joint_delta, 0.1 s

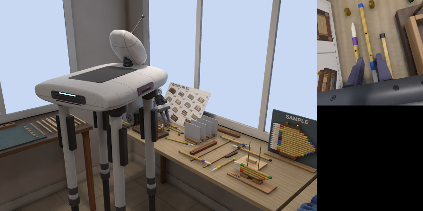R joints -63 78 82 92 72 93 79, 727 57 837, -17 -48 -86, -94 34 -1, 26. Torso joints 573. Base. Camera -1072 -856 1665, 83 45 -33, 48 -88 -1

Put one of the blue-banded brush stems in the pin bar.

R501486514511514485494500
